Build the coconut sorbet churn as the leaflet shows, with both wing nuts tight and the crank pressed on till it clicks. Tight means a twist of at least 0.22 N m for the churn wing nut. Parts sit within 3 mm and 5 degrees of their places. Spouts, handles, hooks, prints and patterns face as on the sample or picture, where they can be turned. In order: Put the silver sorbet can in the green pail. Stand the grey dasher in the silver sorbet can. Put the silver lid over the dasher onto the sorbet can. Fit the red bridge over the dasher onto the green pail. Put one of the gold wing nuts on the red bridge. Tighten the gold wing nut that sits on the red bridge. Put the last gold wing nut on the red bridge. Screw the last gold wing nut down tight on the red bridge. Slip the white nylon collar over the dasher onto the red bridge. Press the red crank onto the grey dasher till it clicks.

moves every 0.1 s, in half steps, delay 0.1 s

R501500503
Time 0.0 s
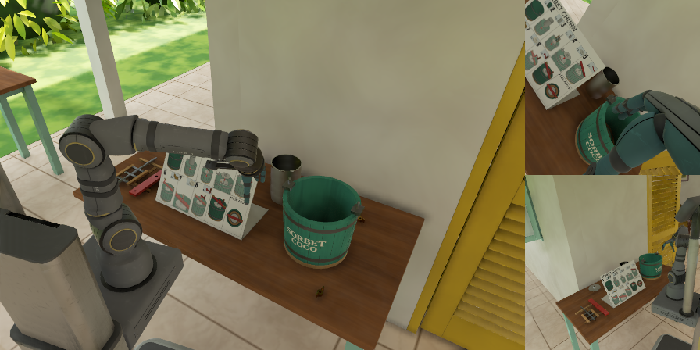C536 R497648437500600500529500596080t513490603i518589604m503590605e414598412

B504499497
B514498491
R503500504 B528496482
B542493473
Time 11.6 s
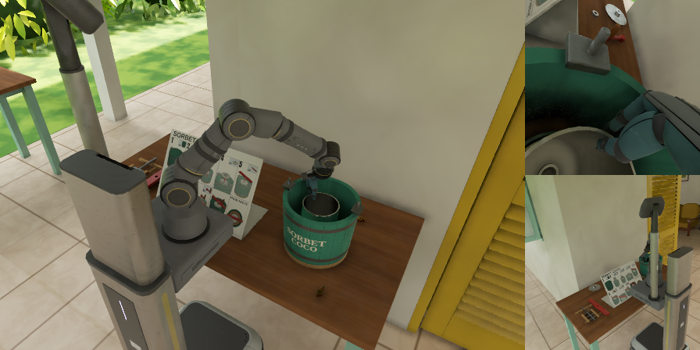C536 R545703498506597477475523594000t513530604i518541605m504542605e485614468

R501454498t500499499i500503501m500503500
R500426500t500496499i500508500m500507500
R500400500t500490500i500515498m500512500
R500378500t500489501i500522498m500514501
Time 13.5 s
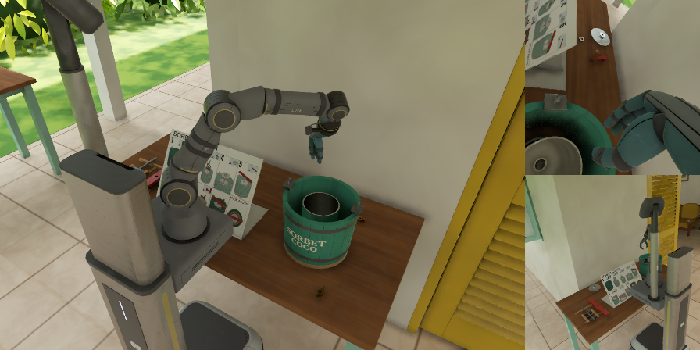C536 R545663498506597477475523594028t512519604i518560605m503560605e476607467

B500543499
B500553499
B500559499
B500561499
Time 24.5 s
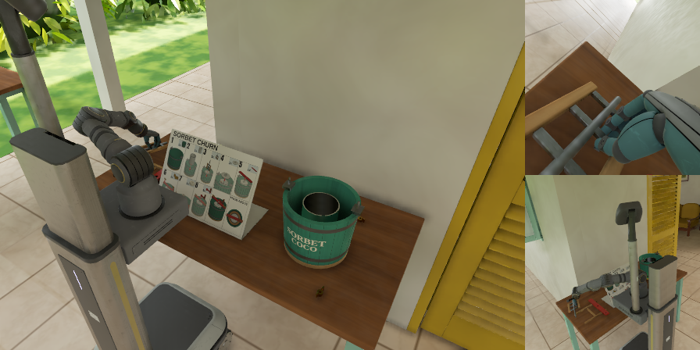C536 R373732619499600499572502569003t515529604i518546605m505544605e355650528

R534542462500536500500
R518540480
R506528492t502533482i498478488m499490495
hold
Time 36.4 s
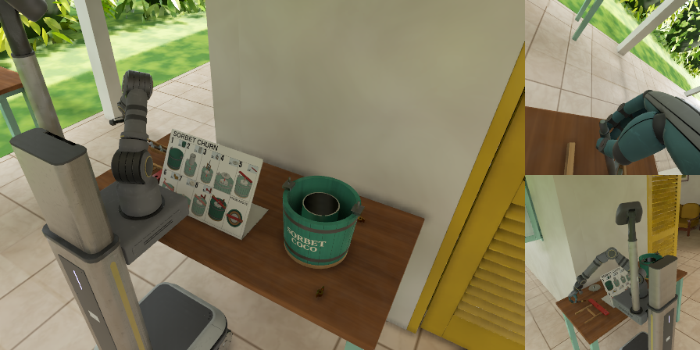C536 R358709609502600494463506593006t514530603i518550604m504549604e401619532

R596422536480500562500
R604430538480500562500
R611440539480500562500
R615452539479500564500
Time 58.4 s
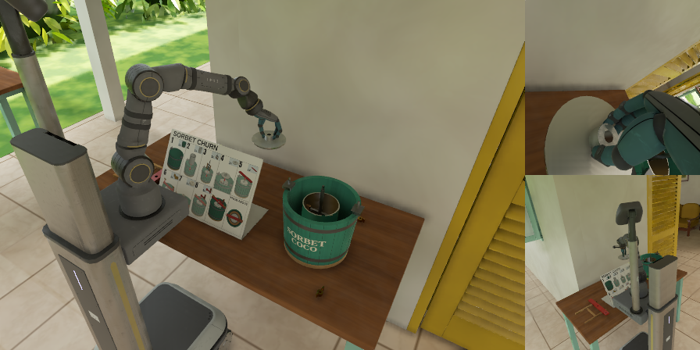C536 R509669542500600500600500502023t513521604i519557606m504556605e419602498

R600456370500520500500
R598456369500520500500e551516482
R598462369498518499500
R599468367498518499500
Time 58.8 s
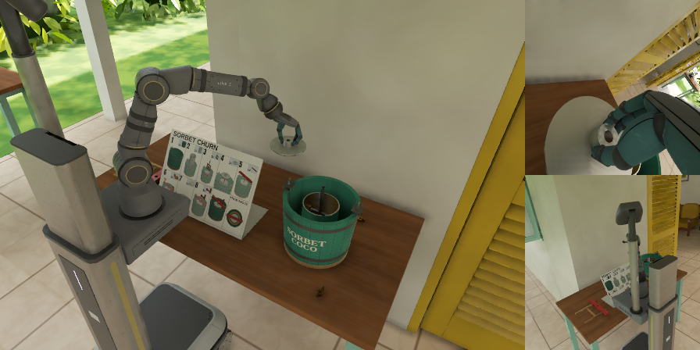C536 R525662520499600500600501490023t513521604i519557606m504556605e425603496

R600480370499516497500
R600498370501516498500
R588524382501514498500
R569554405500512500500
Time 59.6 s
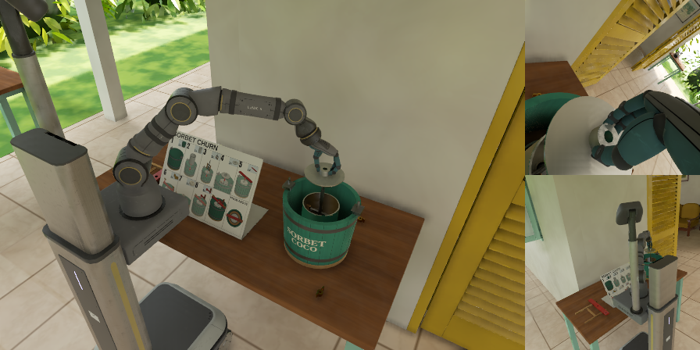C536 R551667486499600500597500476023t513521604i519557606m504556605e446616489

hold
R499502502
hold
hold
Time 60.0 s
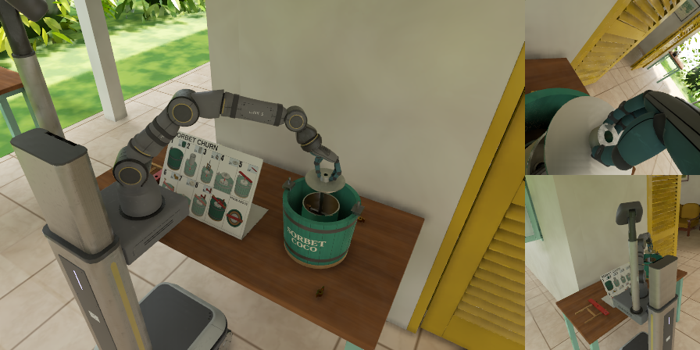C536 R551671485500600499597500475023t513521604i519557606m504556605e447616490

hold
Rt504520494i498485495m500496499
R499498502
R498498504
hold
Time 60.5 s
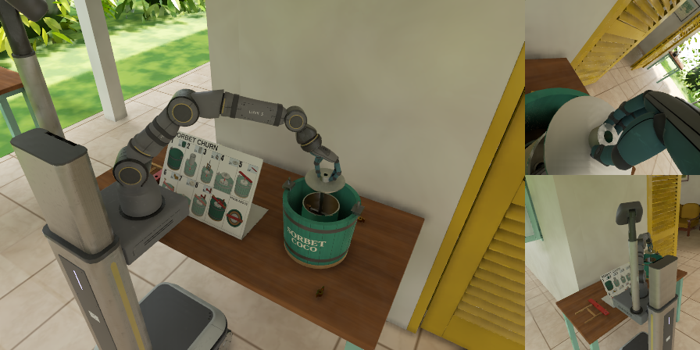C536 R551671485500600499597500475023t515521604i518557606m503556605e447616490

hold
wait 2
R497500496
R495502493
R494504490t501520494m501497499
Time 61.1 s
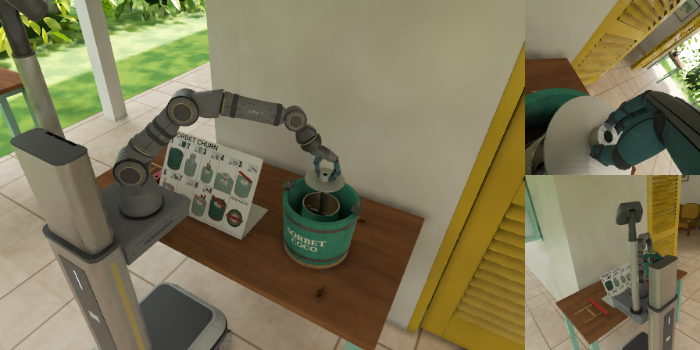C536 R551671486500600499597500475023t515521605i518557606m503556605e447616490

R494504490
R498508492
R498510495
R498512499
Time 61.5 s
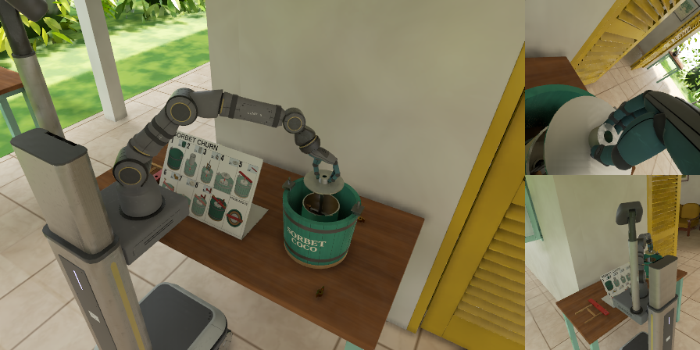C536 R550672484500600500597500475023t514521604i518557606m504556605e446615489

R500514500
R499514502
R500514500
R499512502
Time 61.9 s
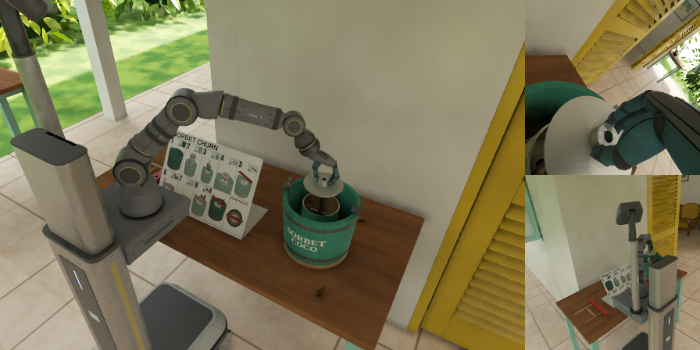C536 R550674484500600500597500475023t514521604i518557606m504556605e446616489

R499512502
R499512502
R500514500
R500512500
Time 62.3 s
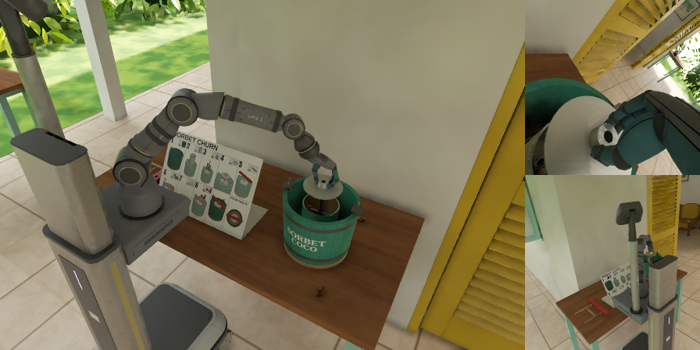C536 R550677484500600499597500475023t514521604i518557606m504556605e447616489

R500512500
hold
hold
hold
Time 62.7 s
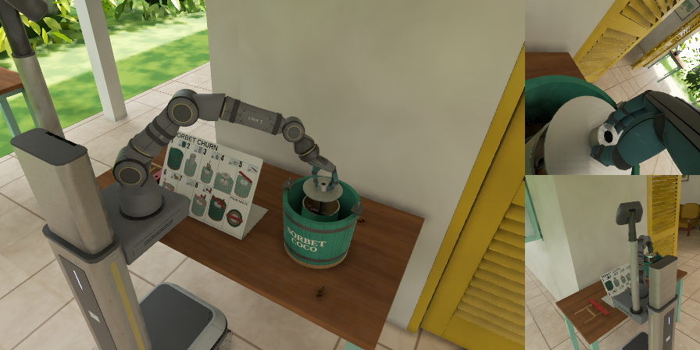C536 R550679484500600499597500475023t514521604i518557606m504556605e447616489

hold
R501514503t500520494
R502530501499500497500
R500544500
R500548500
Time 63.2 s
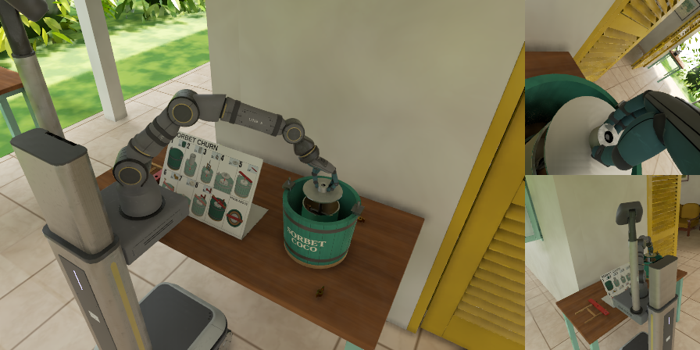C536 R550681484500600499597500475023t513521604i518557606m504557605e447617490

R499546502
R499538502
R499524502t503520494m500496499
hold
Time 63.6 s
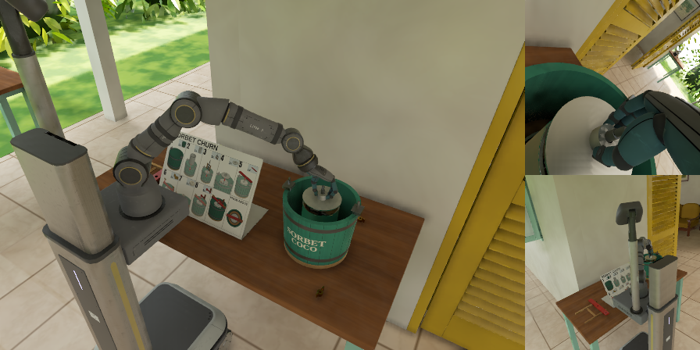C536 R550688484501600499597499475023t512521604i518557606m504557605e449618490

hold
R500500500
hold
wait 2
R499500502497500501500t504520494
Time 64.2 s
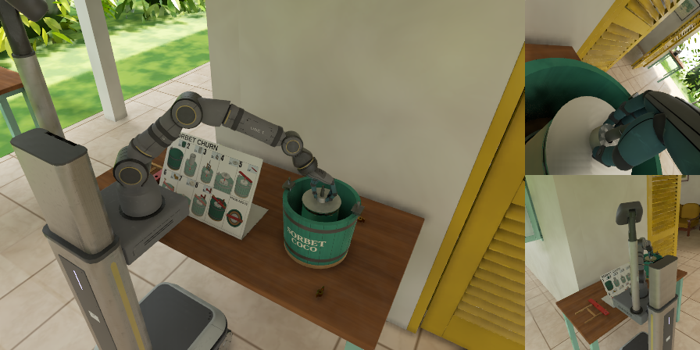C536 R550690484501600499597499475023t512521604i518557606m504557605e449618490

hold
R501504503
R502508501
R502512501
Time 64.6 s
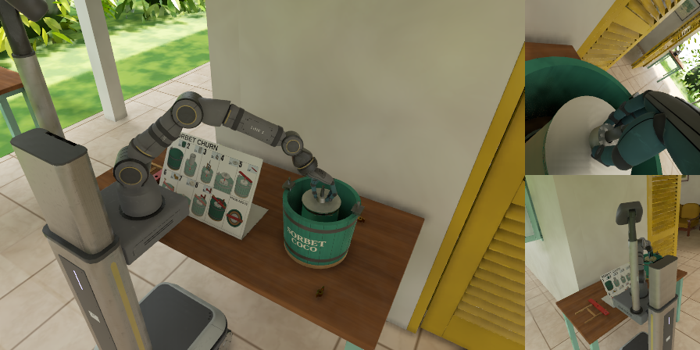C536 R550691484501600498597499475023t514521604i518557606m504557605e449619491

R500514500
R500516500
R499516502
R499514502
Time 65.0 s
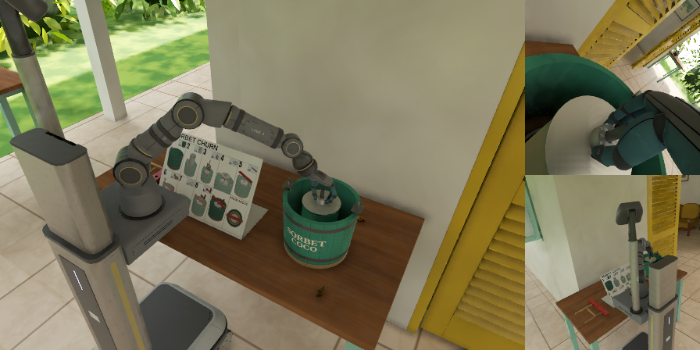C536 R550693484501600498597499475023t514521604i518557605m504556605e450619491

hold
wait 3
R500506500
R500508500
hold
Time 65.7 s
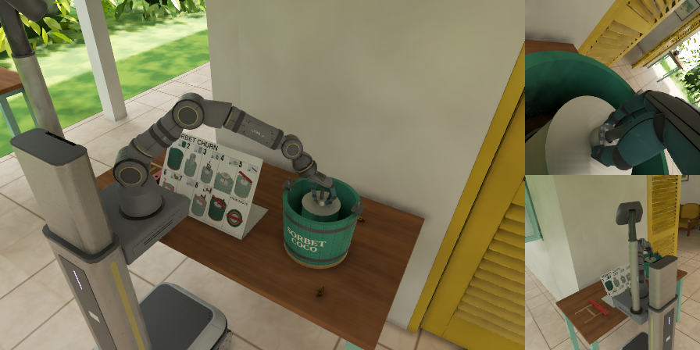C536 R550693484501600498597499475023t514521604i518557605m504556605e450620491

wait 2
R499504502t502515496i499489496m500498499
R499502502t501505499i500496499m500499500
R501498503t500499500i500501500m500501500
R502496501t500499500i500501500m500501500
R502492501t500498500i500501500m500502500
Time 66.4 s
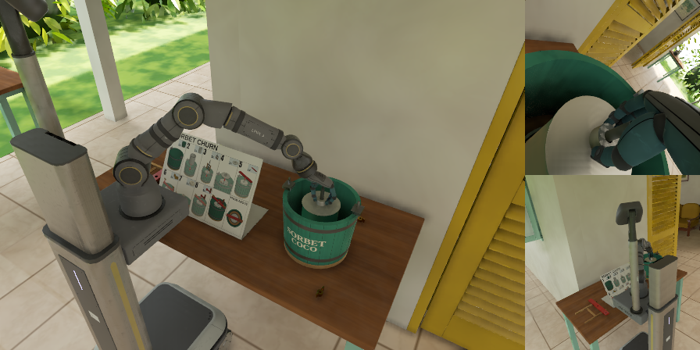C536 R550694484501600498597499475026t514519605i518558605m504557605e450620491

R500486500t500498500i500502500m500503500
R499466502t500495500i500506500m500506500
R496444503t500490500i500510500m500511500
R484410509497500501500t500486500i500514500m500515500
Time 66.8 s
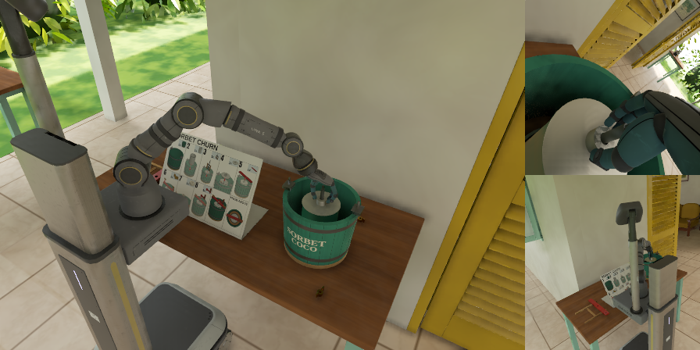C536 R550691484501600498597499475034t513516605i518563606m503562605e450619491

R464388521497502501500i500512500m500512500
R424394543496502503500
R389418563496504503500t499497500
R363448578495504504500
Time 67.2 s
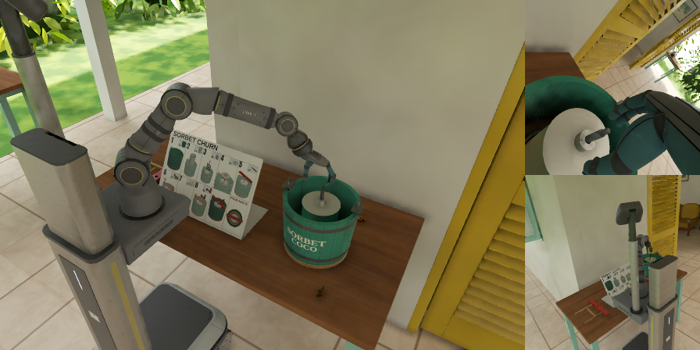C536 R543674488500600497597499474059t513504605i518576606m503575605e442612492

R351468583494506503500
R347482586493506505500
R344490587493506505500
R344494587494506506500
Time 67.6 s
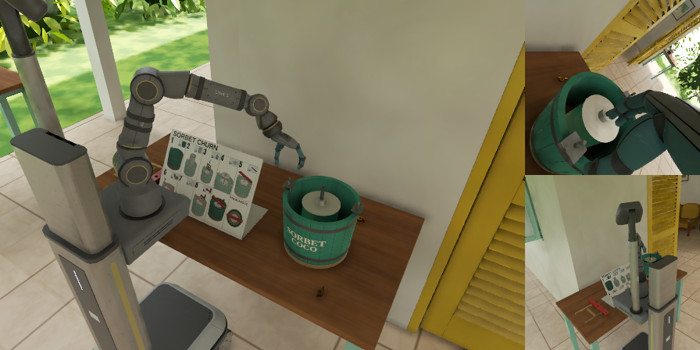C536 R519669501499600493596499471061t512502605i518576606m503576605e422602493

R344496587493506505500
R344496587492508507500
R344494587492508507500
R344494587492508507500
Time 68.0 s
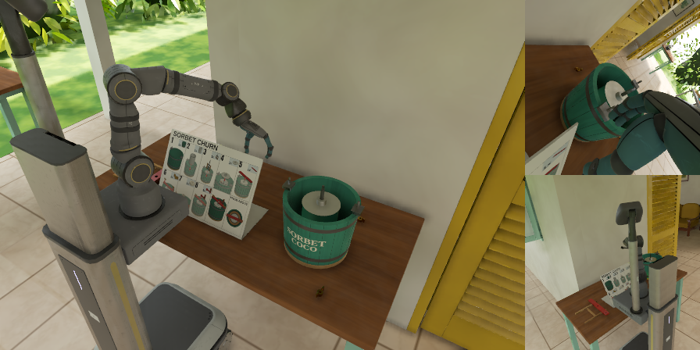C536 R494668515496599490595501468061t512502605i518576606m503576605e407598487

R344494587492508507500
R344496587492508507500
R346496588492508507500
R346496588492508507500
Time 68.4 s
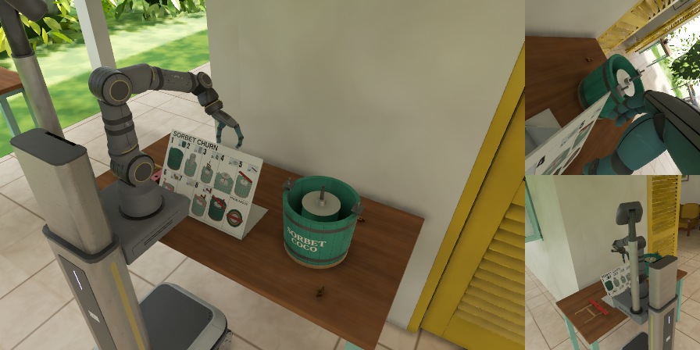C536 R469667529493599486593502464061t512502605i518576606m503576605e401598483

R345496589491508509500
R344496589491508509500
R344496589493508510500
R344496589493508510500
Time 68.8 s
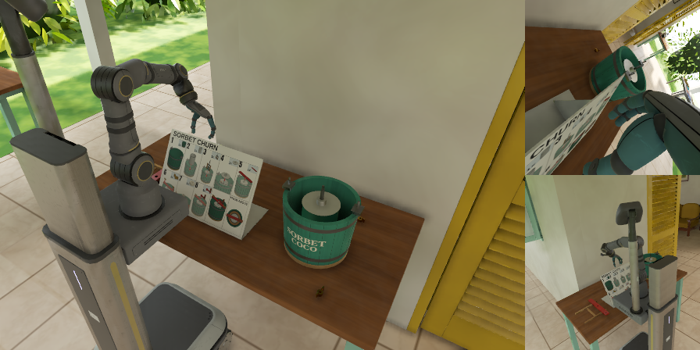C536 R444666543489598482591503459061t512502605i518576606m503576605e401598486

R344498589494508508500
R344504589494506508500
R344514587494506508500e517526604
R348534584493508510500
